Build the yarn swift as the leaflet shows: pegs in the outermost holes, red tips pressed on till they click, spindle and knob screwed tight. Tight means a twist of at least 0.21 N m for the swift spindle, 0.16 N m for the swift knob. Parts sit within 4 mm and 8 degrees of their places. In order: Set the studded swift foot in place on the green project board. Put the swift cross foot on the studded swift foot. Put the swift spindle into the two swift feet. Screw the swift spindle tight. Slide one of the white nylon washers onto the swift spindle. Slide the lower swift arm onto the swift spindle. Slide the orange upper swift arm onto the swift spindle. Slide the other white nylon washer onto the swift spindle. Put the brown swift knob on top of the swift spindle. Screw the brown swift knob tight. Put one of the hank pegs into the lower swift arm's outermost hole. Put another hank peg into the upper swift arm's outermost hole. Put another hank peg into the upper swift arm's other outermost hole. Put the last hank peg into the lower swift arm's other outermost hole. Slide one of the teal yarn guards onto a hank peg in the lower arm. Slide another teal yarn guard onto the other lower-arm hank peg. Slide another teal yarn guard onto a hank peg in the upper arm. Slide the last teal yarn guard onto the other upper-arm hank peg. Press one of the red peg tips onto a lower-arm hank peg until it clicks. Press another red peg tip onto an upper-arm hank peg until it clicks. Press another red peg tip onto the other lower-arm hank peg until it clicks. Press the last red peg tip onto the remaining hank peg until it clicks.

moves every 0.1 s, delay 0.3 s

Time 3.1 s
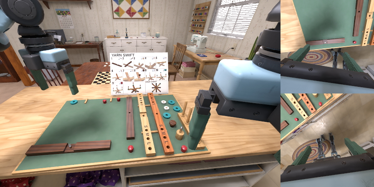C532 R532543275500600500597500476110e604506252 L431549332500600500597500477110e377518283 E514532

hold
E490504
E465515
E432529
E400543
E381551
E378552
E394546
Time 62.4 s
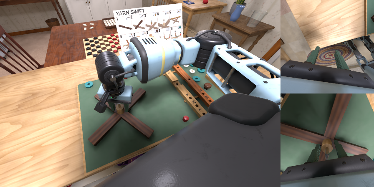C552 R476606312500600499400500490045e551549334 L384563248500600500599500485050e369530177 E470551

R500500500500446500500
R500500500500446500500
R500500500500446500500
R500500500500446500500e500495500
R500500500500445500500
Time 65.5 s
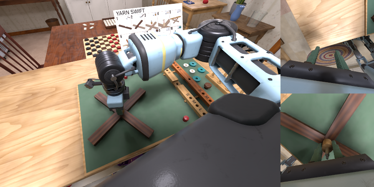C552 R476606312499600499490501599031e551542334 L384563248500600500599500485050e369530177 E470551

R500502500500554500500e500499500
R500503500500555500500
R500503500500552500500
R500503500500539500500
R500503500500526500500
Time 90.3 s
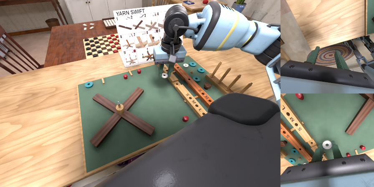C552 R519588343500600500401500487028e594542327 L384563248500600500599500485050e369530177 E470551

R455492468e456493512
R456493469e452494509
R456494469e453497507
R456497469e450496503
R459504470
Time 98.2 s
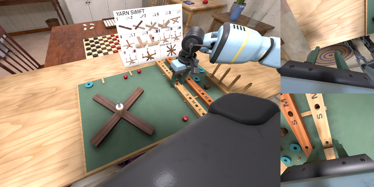C552 R545609354500600500408500461048e612547316 L384563248500600500599500485050e369530177 E470551

hold
hold
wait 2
R500499500500500500460
R500500500500500500460
R500500500500500500460
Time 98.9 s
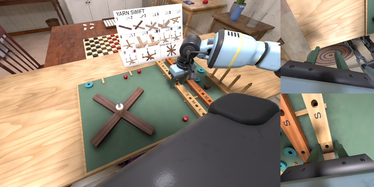C552 R545613354500600500408500461048e612548316 L384563248500600500599500485050e369530177 E470551

hold
hold
hold
R500491500
R498482499e500491501
R491474494500501500500e497492503
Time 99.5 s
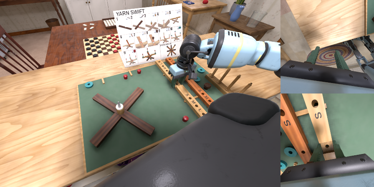C552 R545613354500600500408500461036e612548316 L384563248500600500599500485050e369530177 E470551

R481471487500502500500e491496507
R470475480500503499500e485495512
R461479474500504500500
R457482472500504500500
R457484471500503500500
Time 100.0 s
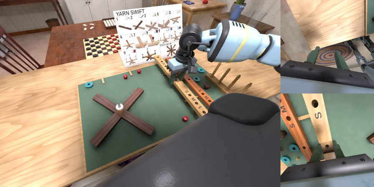C552 R537601348500600500407500464036e608545319 L384563248500600500599500485050e368530177 E470551

R456485471500503500500
R456486471499504500500
R456487471499504500500e457496517
R456488471500503500500e455493515
R456490471500503500500e453494512
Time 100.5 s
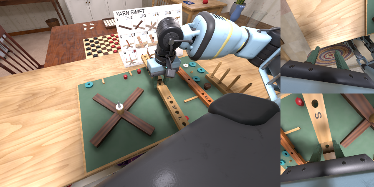C552 R513592332501600500404501472036e590545329 L384563248500600500599500485050e369530177 E470551

R457493472500504501500
R466503477500503501500
R477512484500502500500
R489509493
hold
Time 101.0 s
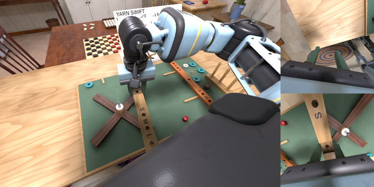C552 R491589317501600500402501478036e566543335 L384564248500600500599500485050e369530177 E470551

hold
hold
hold
hold
hold
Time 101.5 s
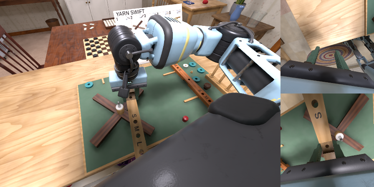C552 R488591315501600500402501479036e562544335 L384563248500600500599500485050e369530177 E470551

R488500497
R477500494499500500500
R472500493
R474501494
R484505497500499501500
R494508499
hold
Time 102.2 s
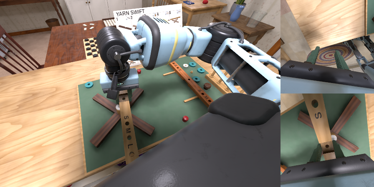C552 R478592313501600499402501479036e551545334 L384564248500600500599500485050e369530177 E470551

hold
R500500500
hold
hold
hold
hold
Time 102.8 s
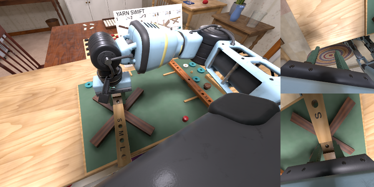C552 R476594312500600499402500478036e550546334 L384563248500600500599500485050e369530176 E470551

R501500500500501500500
R501502500
R500504500
R500505500
R500505500
R500506500
R500505500
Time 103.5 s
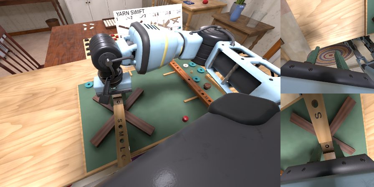C552 R476595312500600499402500479036e550547334 L384563248500600500599500485050e369530177 E470551

R500505500
R500505500
R500505500
R500505500
R500505500
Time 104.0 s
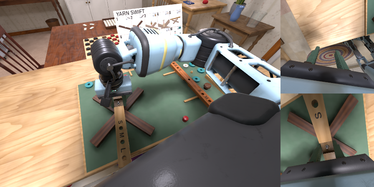C552 R476599312500600499402500479036e550549334 L384563248500600500599500485050e369530177 E470551

R500504500
R500502500
hold
hold
R500502499500500499512
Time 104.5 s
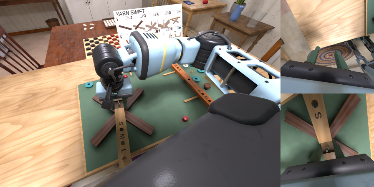C552 R476601312500600499402500479036e551550334 L384563248500600500599500485050e369530177 E470551

hold
hold
R500500500
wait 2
R500492500
R500483500e502488502
R500478500
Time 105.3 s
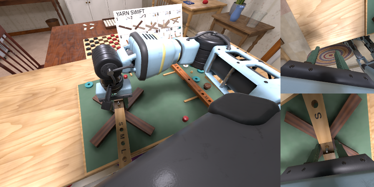C552 R476601312501600499402501479048e550550334 L384563248500600500599500485050e369530177 E470551

R503477501
R513473506500499500500
R525471511500498500500
R536480516500497500500
R543492519499497500500
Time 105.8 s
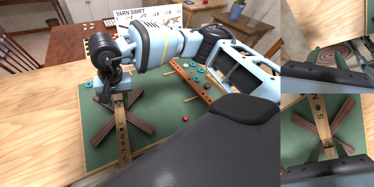C552 R477591313501600499402501479048e553543335 L384563248500600500599500485050e369530177 E470551

R547501521499497500500
R547505521500498500500
R547507520500498500500e551501488
R547508520500497500500e550500484
R547508520
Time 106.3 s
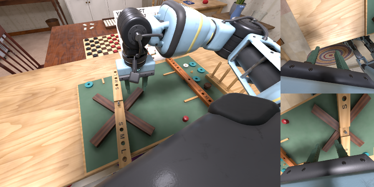C552 R499585323500600499403500474048e577542333 L384563248500600500599500485050e369530176 E470551

R546508520500498499500
R546508521500497499500
R546507521501497500500
R547508520501498500500
R547508521500498500500
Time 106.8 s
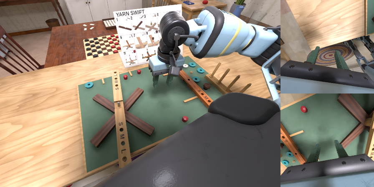C552 R524590334500600499405500469048e603544323 L384564248500600500599500485050e368531176 E470551

R547508521500497500500
R546510520500497500500
R544514519500498500500
R540518518500498500500
R527521512
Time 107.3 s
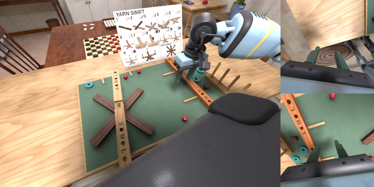C552 R550594346499600499407499464048e620543309 L384564248500600500599500485050e369530177 E470551

R513521506501499499500
R504513502
R501504501
hold
hold
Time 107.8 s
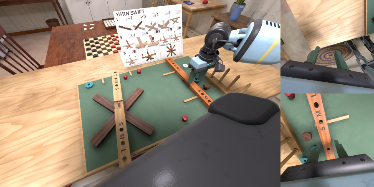C552 R565604352500600499408500462048e624543303 L384564248500600500599500485050e369530176 E470551

hold
R500510500
R500520500
R500521500
R499515500
R499508500
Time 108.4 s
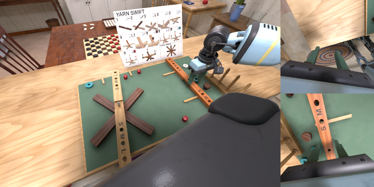C552 R565608353500600500408500462048e624544304 L384564248500600500599500485050e369530177 E470551

hold
hold
hold
hold
R501500500500500501460
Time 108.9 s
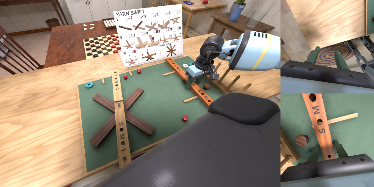C552 R565613353500600500408500462048e624544304 L384564248500600500599500485050e369530177 E470551

R501500500500500501460
R500500500500500500460
R499500500500500500490
R499500500500500500490
R500500500500500500490
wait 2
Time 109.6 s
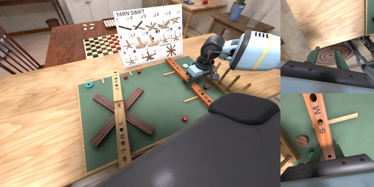C552 R565613353499600500408499462035e624544304 L384564248500600500599500485050e369530177 E470551

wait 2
R500491500
R499482500500499500500
R496475499500495500500
R491471497500490500500
R481470494500485500500
R472474491500483500500
R465480489500483500500
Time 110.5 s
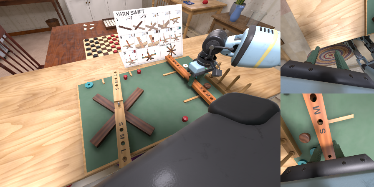C552 R564605352499600500410499457035e624543304 L384564248500600500599500485050e368530177 E470551

R462485489500483500500e481498521
R460490488500482500500
R460492488501482500500
R459494487500483500500
R459495488500483500500
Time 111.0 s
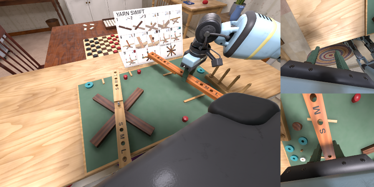C552 R547593347500600499428500431035e615542314 L384564248500600500599500485050e369530177 E470551

R459495488500483500500
R460495488500483500500
R460494488500483501500
R459494488500482501500e465497516
R459494487500482501500
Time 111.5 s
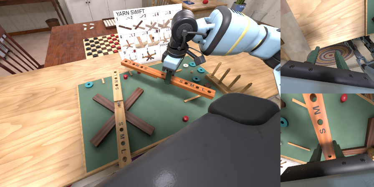C552 R524590339501600500455500411035e598544325 L384563248500600500599500485050e369530177 E470551

R459495487500483500500
R459496488500483500500
R459497488501483501500
R460499488501483501500
R461502488500483500500
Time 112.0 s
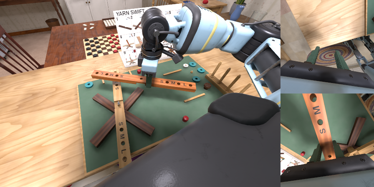C552 R502587332501600499487499401035e576543333 L384563248500600500599500485050e369530177 E470551

R470509491500486500500
R481514494500489501500
R491510497500494501500
hold
hold
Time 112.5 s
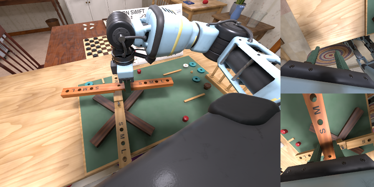C552 R483590326501600500517500401035e559545335 L384563248500600500599500485050e369530177 E470551

hold
hold
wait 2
R502500492e501497500
R504500483e502497500
R505500478
